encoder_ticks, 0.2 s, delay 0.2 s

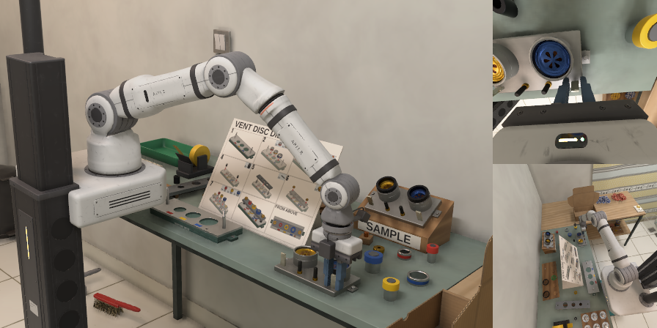R joints 75 64 70 0 46 -77, 231 -646 28, 0 0 -100, 3 -100 0, 21. Torso joints 572. Base. Camera -839 -1476 740, 65 69 -30, 73 -68 2
2903,2780,2842,2047,2573,1174,21,572,0,0,2048

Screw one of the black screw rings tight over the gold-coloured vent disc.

2903,2776,2843,2048,2575,1174,25,573,0,0,2048
